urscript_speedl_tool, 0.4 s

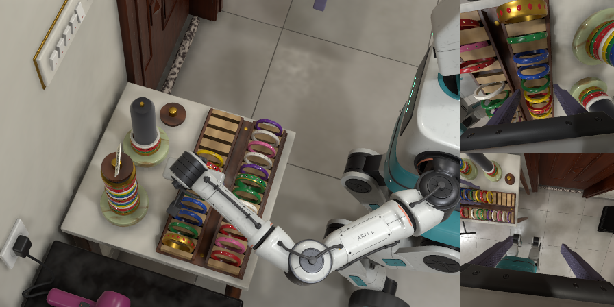R 284 1134 1013, 0 100 0, 33 0 94, 128. L 16 1475 677, 10 94 32, -95 0 30, 87. Base. Camera 1531, 5 89 46, 100 -6 0

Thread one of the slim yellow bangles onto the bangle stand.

speedl(in_tool([0.000, 0.000, 0.000, 0.00, 0.00, 0.00]), a=5) # right
rq_move(0) # right
speedl(in_tool([0.006, 0.000, 0.016, -0.01, 0.01, 0.01]), a=5) # left
rq_move(131) # left
set_base([0.000, 0.000, 0.000])
